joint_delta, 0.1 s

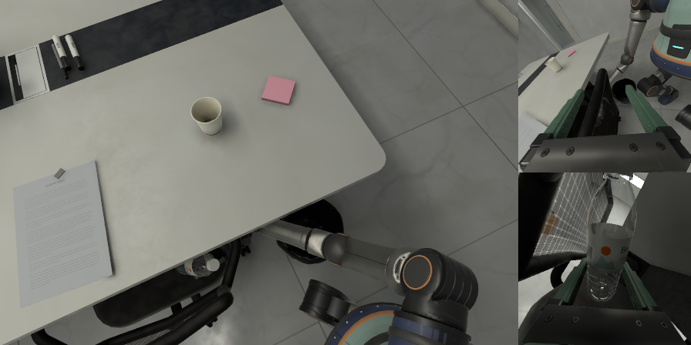R joints 24 10 -7 45 -53 68 -148, 565 -108 539, 52 82 23, 68 -56 47, 62. L joints 69 36 -39 84 -54 90 -75, 440 79 849, -25 -88 -41, -85 40 -35, 80. Torso joints 36. Camera 314 -103 1470, 17 -34 -93, -94 -35 -4

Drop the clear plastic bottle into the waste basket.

R503508500492512515539498
